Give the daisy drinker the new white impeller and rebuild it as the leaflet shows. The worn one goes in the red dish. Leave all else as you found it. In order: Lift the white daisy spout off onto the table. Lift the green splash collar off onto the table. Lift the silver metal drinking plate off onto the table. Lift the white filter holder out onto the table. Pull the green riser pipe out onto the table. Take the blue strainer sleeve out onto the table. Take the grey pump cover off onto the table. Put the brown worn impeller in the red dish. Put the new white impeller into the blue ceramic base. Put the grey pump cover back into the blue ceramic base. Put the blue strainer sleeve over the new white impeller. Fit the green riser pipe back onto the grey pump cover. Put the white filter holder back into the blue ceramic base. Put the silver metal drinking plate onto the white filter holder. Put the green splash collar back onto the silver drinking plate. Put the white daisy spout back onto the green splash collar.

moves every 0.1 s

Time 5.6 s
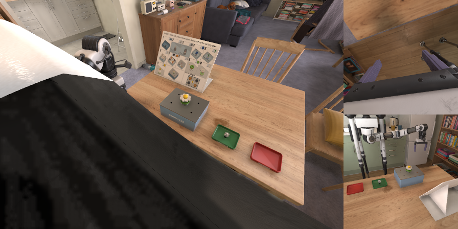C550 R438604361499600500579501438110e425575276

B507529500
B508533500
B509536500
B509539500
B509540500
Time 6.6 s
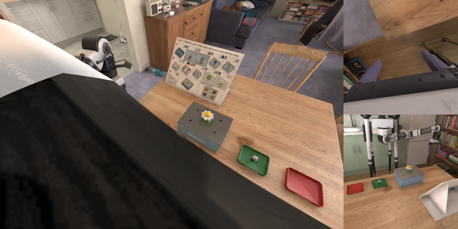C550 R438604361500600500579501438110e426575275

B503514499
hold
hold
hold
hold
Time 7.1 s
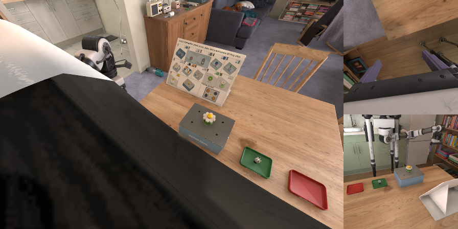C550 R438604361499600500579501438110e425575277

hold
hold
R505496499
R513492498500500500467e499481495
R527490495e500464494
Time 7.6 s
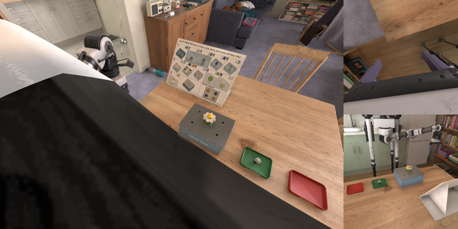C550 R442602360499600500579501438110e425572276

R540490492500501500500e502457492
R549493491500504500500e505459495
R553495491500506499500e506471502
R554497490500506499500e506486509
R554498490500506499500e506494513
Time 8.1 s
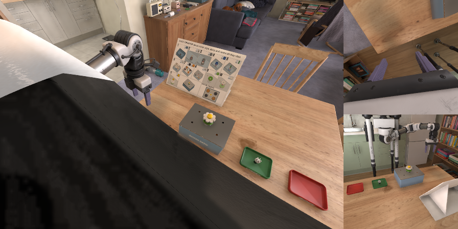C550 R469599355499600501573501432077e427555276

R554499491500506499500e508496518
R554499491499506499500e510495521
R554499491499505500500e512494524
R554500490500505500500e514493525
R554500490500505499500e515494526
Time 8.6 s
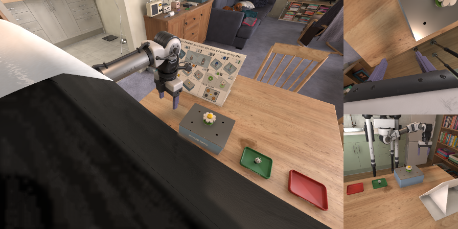C550 R498599350499600500566501425077e433551287

R553501490500505499500e518495528
R553502490500505500500e521494530
R553503491500506500500e523502534
R553505491500507499500
R553508491500507499500
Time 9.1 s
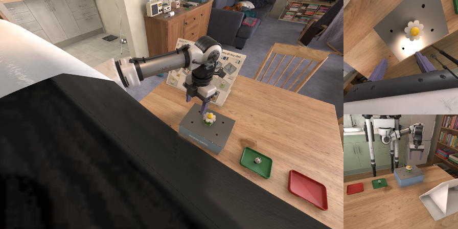C550 R527601345500600500557501418077e445550304

R550511491
R544514492e529499526
R528515494e519500516
R514514497
R505508499
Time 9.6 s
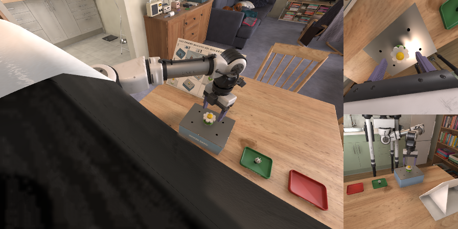C550 R544608342500600500556500417077e457551316

hold
R500500500
hold
R499501500
R497505501
R496510501
R497516501
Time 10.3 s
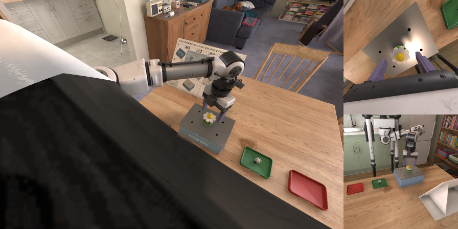C550 R543610342500600500556500417077e456553316

R498519500
R500516500
R500511500
Re499498499
hold
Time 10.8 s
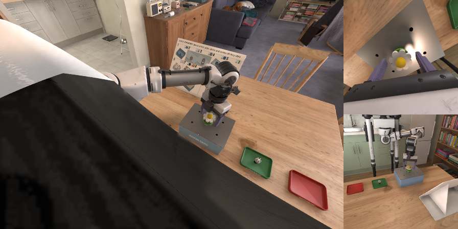C550 R542617342500600500556500417077e456556317

R500500500
R500500500500500500460
R500500500500500500460
R500500500500500500460
hold
R500500500500500500460
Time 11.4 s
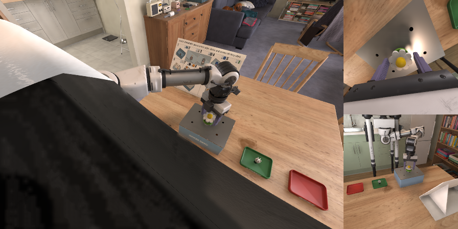C550 R542617342500600500556500417059e456555317

R500500500500500500460
R500500500500500500490
R500500500500500500490
R500499500500500500490
R500496500
R500491500
R500482500
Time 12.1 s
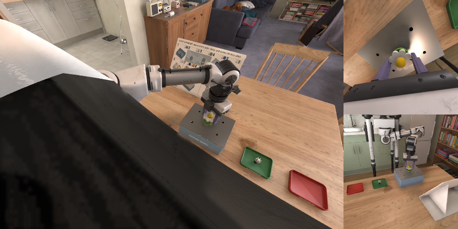C550 R542615342500600501556500417054e456555316

R500477500
R500477500
R500482500
R500491501
R500497500
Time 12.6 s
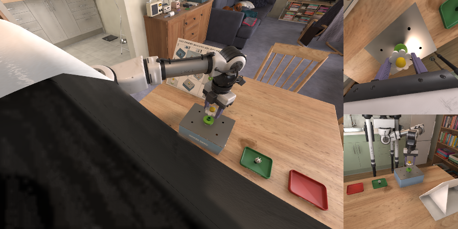C550 R543606342500600501556500417054e456551316

R500500500
hold
R501500501
R506500504e506496503
R514501509
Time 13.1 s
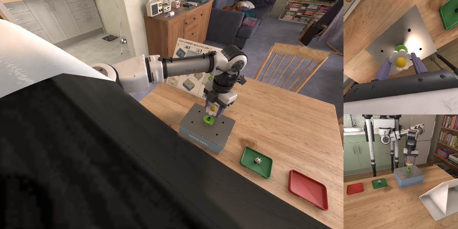C550 R544605344500600500556500417054e457550316

R527503517
R538507524
R543513527e543505526
R544519527e543507523
R541527525e540512520
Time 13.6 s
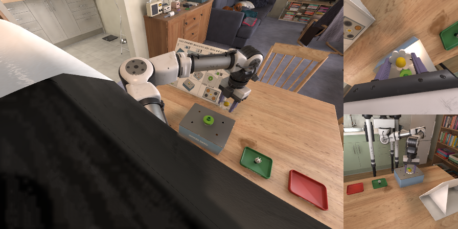C550 R565612357500600500556500417054e477553328

R536535523
R528543519
R521549513
R514550508e515524507
R508546505
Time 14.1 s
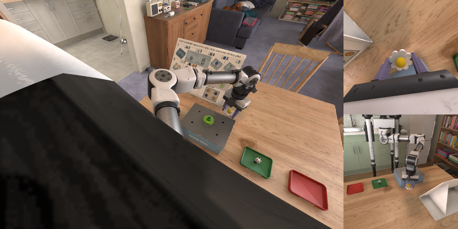C550 R577636364500600500556500417054e492565335

R503534502
R500521501501499500500
R500512500
R500509500500500500522
hold
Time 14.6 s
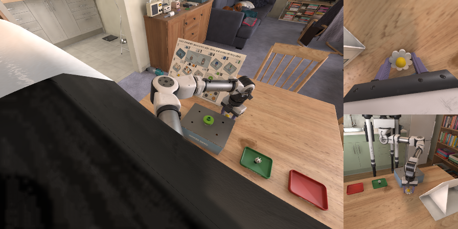C550 R578645365500600501556501417055e493572336

hold
hold
hold
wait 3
R500493500
R500484500
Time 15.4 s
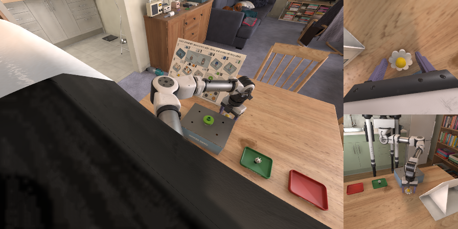C550 R577645365500600501556501417076e493571336

R498469499e496482498
R496457498e493474496
R490451494e488473494
R483453489500500500491e480475491
R473459483e472478488
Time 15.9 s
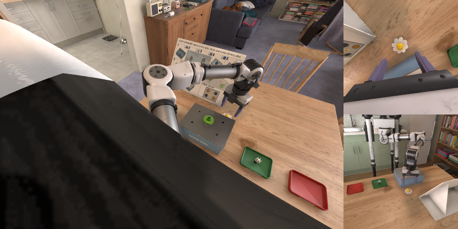C550 R573623362500600501556501417076e487559333

R465468478e464481484
R459479475e457486480
R456489472e455492477
R456496472e456495475
R460499474
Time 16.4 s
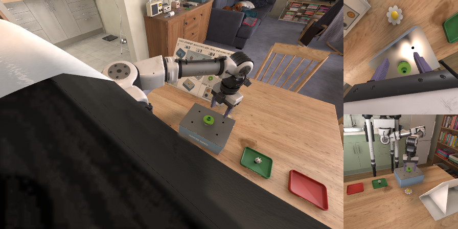C550 R552613348500600502556501417067e465552322

R470500481
R481501488
R491501494
hold
hold
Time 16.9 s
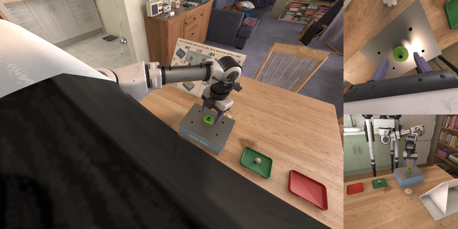C550 R543613342500600501556501417067e456553316

hold
R500504500
R500509500
R500513500
R500514500
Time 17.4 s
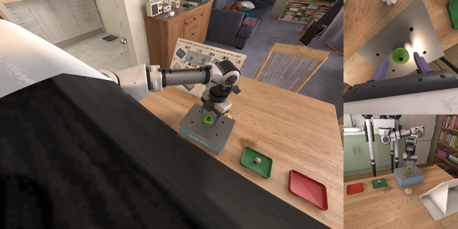C550 R542616342500600501556501417067e456555316

R500513500
R500509500e500500500
R500504500e500499500
hold
hold
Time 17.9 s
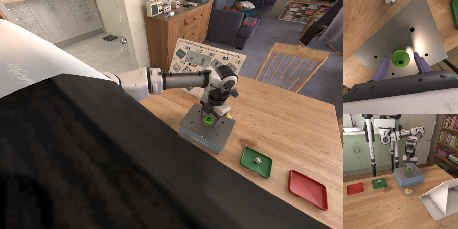C550 R542620342500600501556501417067e456556317

R500500500500500500460
R500500500500500500460
R500500500500500500460
hold
R500500500500500500460
R500500500500500500460
R500500500500500500490
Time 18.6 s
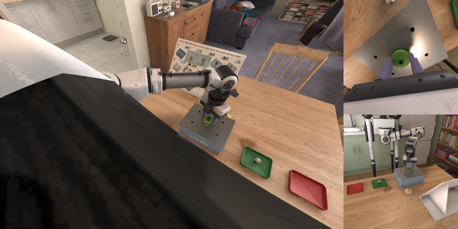C550 R542620342500600501556501417044e456556317

R500497500500500500490
R500493500500500500490
R500487500
R500482500
R500484501
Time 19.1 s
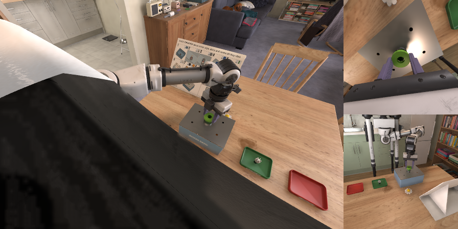C550 R543614342500600501556501417044e456554316

R500489500
R500494500
hold
hold
hold
R503500506e504497502
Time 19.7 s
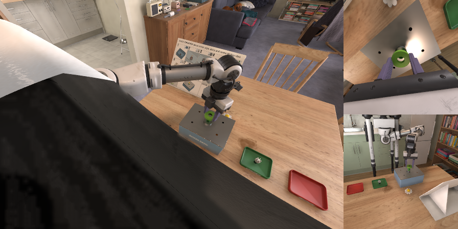C550 R543612342500600501556501417044e456553316

R507501513e509498506
R513503525e517502513
R518505535e524505518
R521510541e528508520
R522515542e530511520
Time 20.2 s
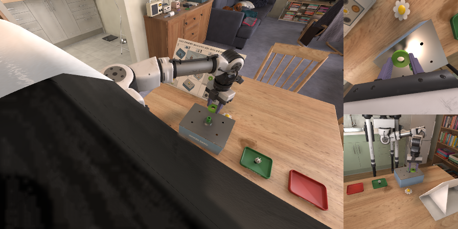C550 R550614357500600500556500417044e466555323

R521523540e529516519
R519531536e527520517
R516539529e521523513
R512543522e517524510
R507543514e510522506
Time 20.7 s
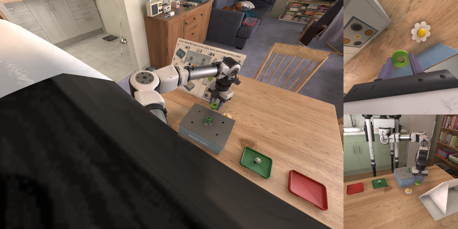C550 R559631374500600500556500417044e480565332

R504539507e507518504
R502528502e503514502
R500517500
R500509500
R500508500500500500523
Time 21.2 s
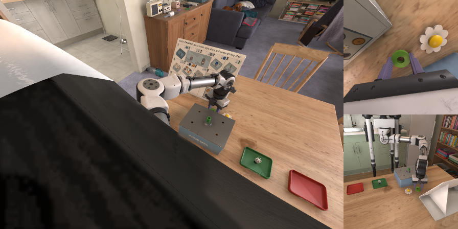C550 R560645376500600501556501417044e482572333

hold
hold
hold
hold
hold
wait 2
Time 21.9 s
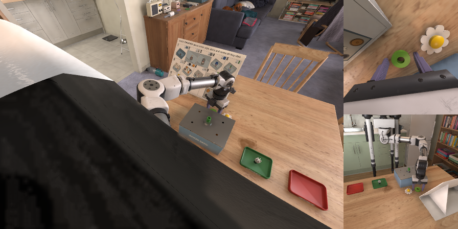C550 R560646376500600501556501417066e482573333

R500495500
R499486500
R499471499
R499459497e496478497
R495453492e492471494
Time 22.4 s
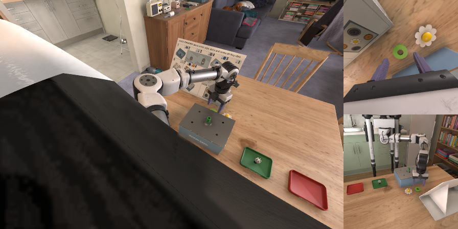C550 R560632375500600501556501417067e481567332

R492453485500500500493
R487458475
R483466467
R479477460e469483481
R477486456e468486479
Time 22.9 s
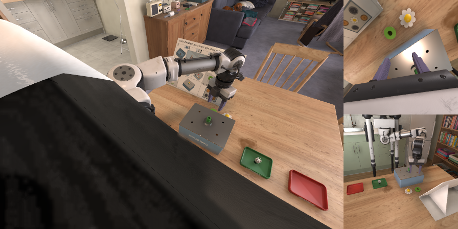C550 R551614359500600502556501417060e469555325

R477493456e469492479
R479498460e473496481
R485501470e479498485
R491501481
R496501491
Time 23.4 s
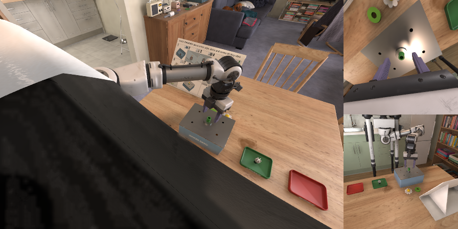C550 R543613343500600501556501417060e456553316

hold
hold
hold
R500506500
R500512500
R500518500
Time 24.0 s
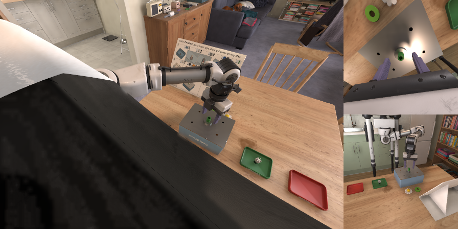C550 R543615342500600501556501417060e456554316

R500521500
R500518500
R500512500
R500505500e500499500
hold
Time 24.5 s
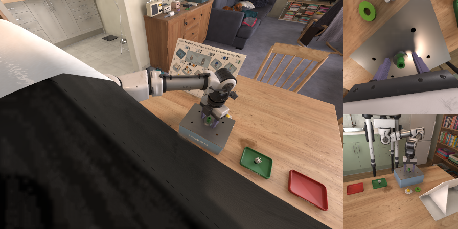C550 R543623342500600501556501417060e456558317

hold
R500500500500500500460
R500500500500500500460
R500500500500500500460
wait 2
R500500500500500500460
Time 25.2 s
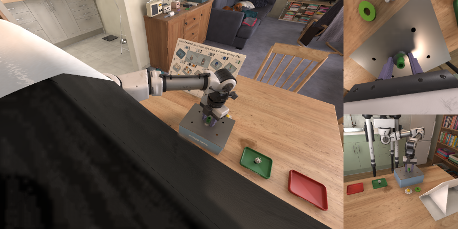C550 R542623342500600501556501417037e456557317

R500500500500500500463
hold
R500499500
R500494500
R500487500
R500477500
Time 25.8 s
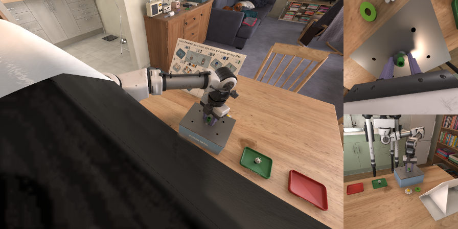C550 R542621342500600501556501417037e456557317

R500469501
R499472500e501486496
R500480500e501489497
R500489500e500494498
hold
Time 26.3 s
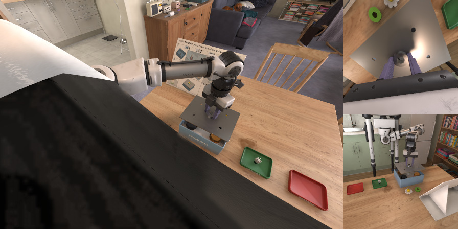C550 R542609342500600501556501417037e456551315

hold
hold
R494499504
R486499510
R474499518
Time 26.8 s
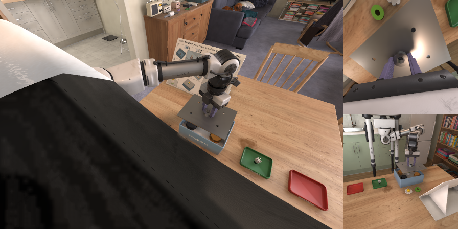C550 R538609345500600501556501417037e454552314

R463500524e480505484
R456500528e478505481
R454499530e481505482
R454499531e484507485
R454500531e487505487
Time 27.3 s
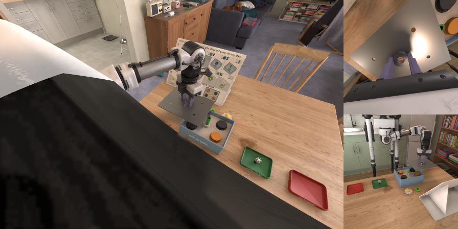C550 R517608359500600501556500417037e444555305

R454501531e489505489
R455504530e492506492
R458515528e493512495
R464527524e494516497
R476540516e495521499
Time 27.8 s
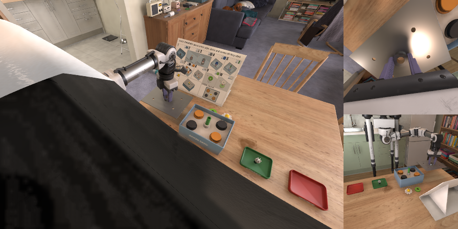C550 R492617376500600501556500417037e440561302

R488549508e497524501
R496550503e497526500
R500545501e498523500
R501532500e499516500
R501520499e501510502
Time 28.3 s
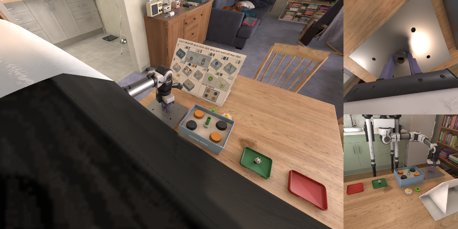C550 R490639377500600501556501417037e439573302

R501512500e500506500
R501508500500500500521e500504500
R500504500e500502500
hold
hold
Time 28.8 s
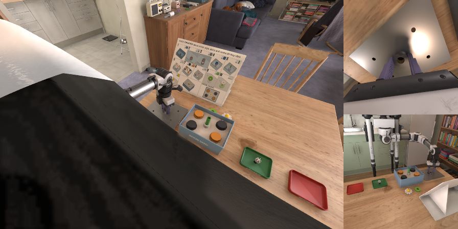C550 R490643377500600501556501417045e439575303

hold
hold
hold
hold
R500492500
R502483499
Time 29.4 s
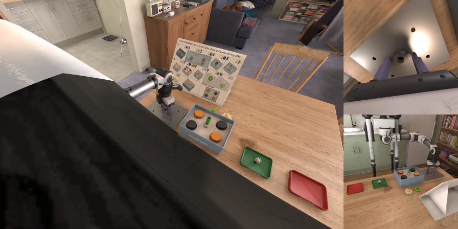C550 R490641377500600501556501417058e439574303

R506469496
R512459492e500478498
R521457485e502476500
R530461480500500500493e504477501
R537469476e506482504
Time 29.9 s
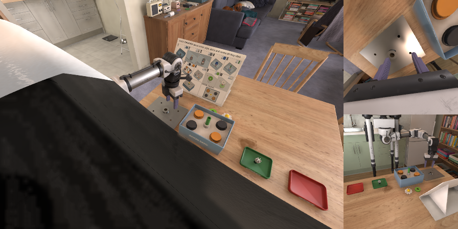C550 R501620370500600502556502417058e440564303

R541476472e508484506
R544482471e510487509
R546488470e513489512
R547493469e514492514
R546496469e518494517
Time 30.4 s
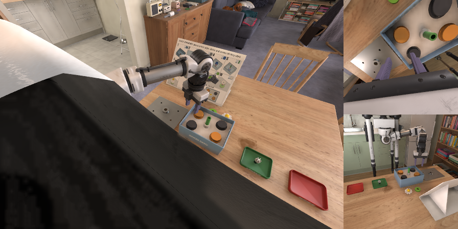C550 R526613353499600501556502417051e446557308

R544498471e520494518
R541499473e521494518
R531500479e517496514
R519500487e512498509
R509500494e505500504
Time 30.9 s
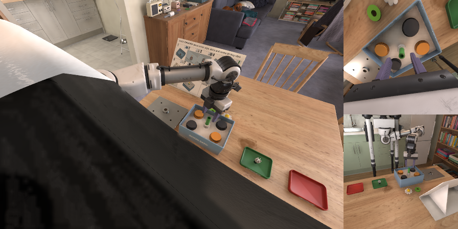C550 R542613343500600501556501417051e455554316

Re501500501
hold
hold
R500506501
R500513500
R500523500
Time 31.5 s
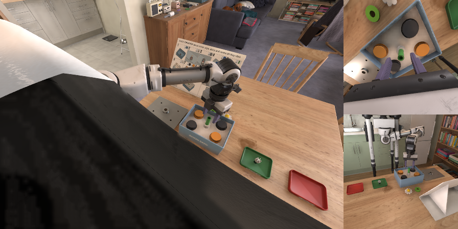C550 R543615342500600501556501417051e456556317

R500529500
R500529500e500513503
R500525500e500509502
R500518500
R500511500
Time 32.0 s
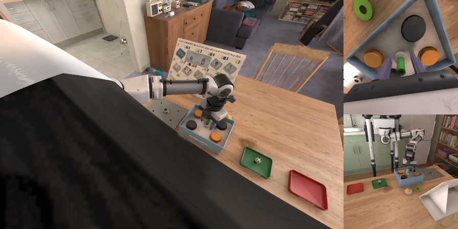C550 R542628343500600501556501417051e456562318

R500505500
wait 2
R500500500500500500460
R500500500500500500460
R500500500500500500460
hold
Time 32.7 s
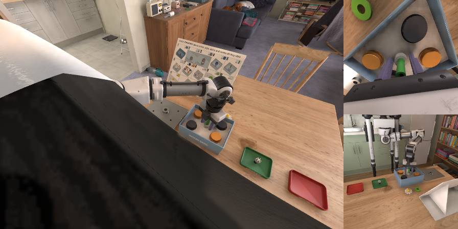C550 R543630343500600501556501417037e456563318

R500500500500500500460
R500500500500500500471
R500499500
R500495500
R500489500
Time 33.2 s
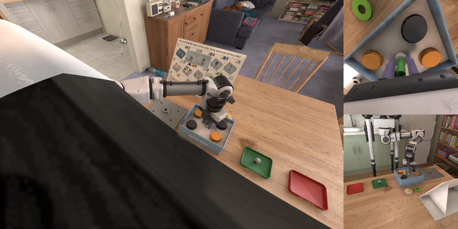C550 R542629342500600501556501417029e456562318

R500480500
R500471500
R500467500e500482496
R499468500e501482496
R500474500e501487497
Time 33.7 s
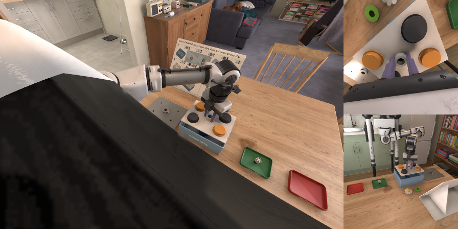C550 R542614342500600501556501417029e456556317

R500482500e501492498
R500491500e500497499
Re500497499
R500499500
hold
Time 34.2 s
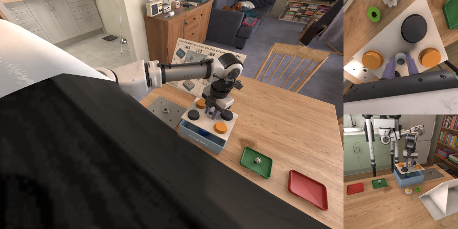C550 R542611342500600501556501417029e456553316

R501499500
R507499500
R515500499
R529500498
R541499498
